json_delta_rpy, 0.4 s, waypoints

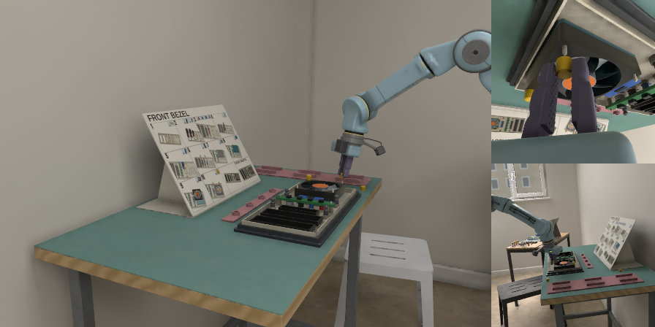R 637 -7 77, 14 15 -98, -70 71 0, 14. Base. Camera 363 1166 352, 45 -87 -21, -89 -46 0

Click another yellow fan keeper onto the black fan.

{"arm": {"position": {"x": 0.4, "y": 0.1, "z": -4.0}, "rotation": {"roll": 0.2, "pitch": -0.6, "yaw": 0.0}, "grip": 0.00}}
